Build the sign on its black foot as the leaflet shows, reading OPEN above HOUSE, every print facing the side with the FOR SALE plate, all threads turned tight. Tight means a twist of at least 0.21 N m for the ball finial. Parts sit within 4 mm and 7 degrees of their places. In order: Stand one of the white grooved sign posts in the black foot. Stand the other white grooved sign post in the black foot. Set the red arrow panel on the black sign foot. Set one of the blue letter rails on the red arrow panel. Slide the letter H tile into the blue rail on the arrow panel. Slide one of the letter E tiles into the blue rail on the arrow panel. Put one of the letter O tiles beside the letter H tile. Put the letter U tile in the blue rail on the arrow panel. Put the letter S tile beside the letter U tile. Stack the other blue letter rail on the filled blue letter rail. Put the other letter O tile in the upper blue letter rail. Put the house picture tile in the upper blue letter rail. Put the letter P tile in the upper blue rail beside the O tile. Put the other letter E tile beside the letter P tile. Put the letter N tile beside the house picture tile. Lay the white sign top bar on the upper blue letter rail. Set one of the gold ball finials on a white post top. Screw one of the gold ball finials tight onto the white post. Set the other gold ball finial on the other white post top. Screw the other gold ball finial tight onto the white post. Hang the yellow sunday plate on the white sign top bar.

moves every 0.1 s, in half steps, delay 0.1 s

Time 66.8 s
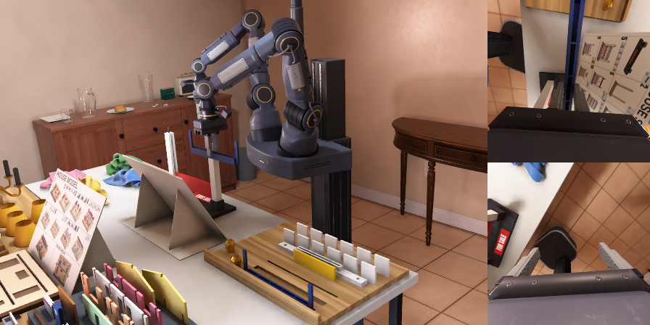C517 R451611813500600500520500598110e516509811 L466612661500600499424500435017e534518643

L459460594e451508512
L459460594
L460460592501498502500
L459458594
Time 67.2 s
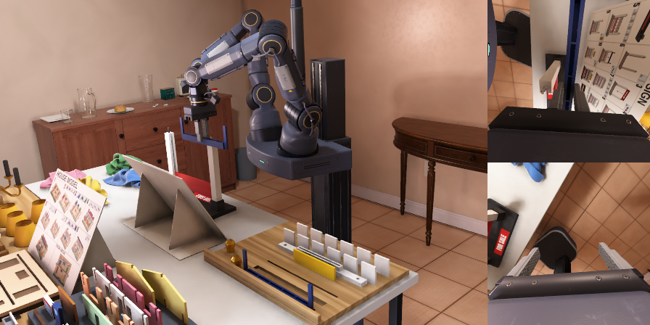C517 R451611813500600500520500598110e516509811 L457604682500600500424500435017e523519647

L459460594
L461462593
L461466593
L462474586500498500500
